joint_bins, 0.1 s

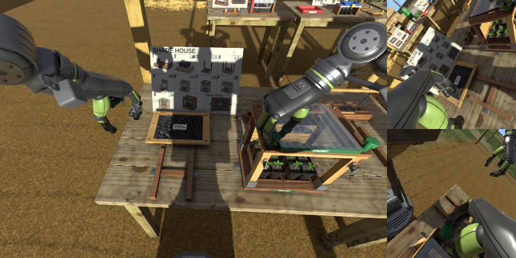R joints 104 58 -94 105 131 -76 -59, 390 -183 277, -2 0 -100, -24 97 0, 20, tips 15 28 124, 24 65 125, 6 62 125, -10 43 56, -22 42 51. L joints 148 60 -130 132 98 -52 32, 383 176 318, 2 3 -100, -81 58 1, 44, tips 16 -17 124, 24 -76 125, 6 -76 125, -10 -40 66, -21 -39 60. Torso joints 460. Base. Head 2 48. Camera 102 3 608, 67 3 -74, 4 -100 0

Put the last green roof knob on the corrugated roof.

126 128 128 127 127 128 126 14 129 128 128 128 128 128 128 129 129 128 128 128 128 128 128 128 128 128 128 128 128 128 117 128 128 128 128 128 128 128 128 128 128 128 128 128 128 128 128 128 128 128 128 128
